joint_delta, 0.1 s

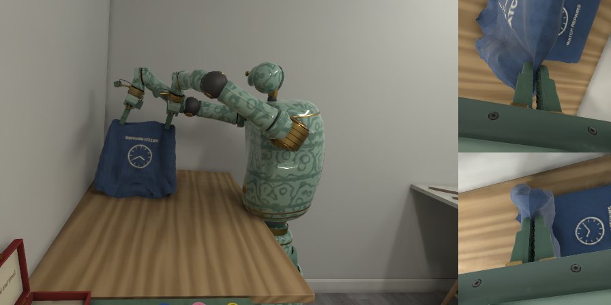R joints 101 14 -60 57 103 -123 -101, 681 -149 1112, 35 0 -94, -1 -100 0, 3. L joints 127 -4 -100 74 137 -80 100, 494 -143 1111, 19 -29 -94, -1 -96 29, 7. Torso joints 290. Base. Camera 532 1398 1319, -20 -96 -19, -98 18 11

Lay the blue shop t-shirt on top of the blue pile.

R473538504539489512489497 L481461494469481516503498 B500500500
